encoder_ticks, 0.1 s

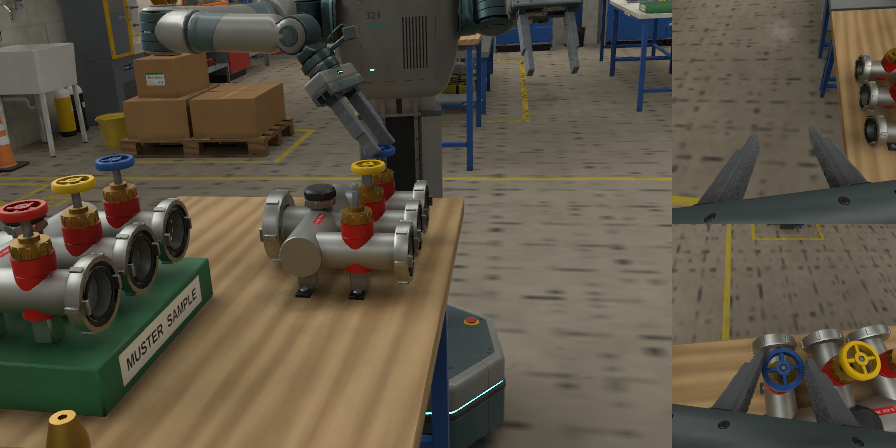R joints 94 40 -94 108 -89 50 2, 642 -48 192, 25 56 -79, 91 -41 0, 56. L joints 121 58 -104 132 74 -79 -102, 584 278 311, 61 1 -79, 3 -100 0, 70. Torso joints 692. Base. Camera 1989 -27 513, -94 -8 -33, -6 100 -6
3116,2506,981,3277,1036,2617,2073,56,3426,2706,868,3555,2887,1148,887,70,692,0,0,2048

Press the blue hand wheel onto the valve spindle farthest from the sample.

3126,2505,983,3279,1042,2633,2076,46,3429,2707,870,3557,2889,1146,888,70,692,0,0,2048
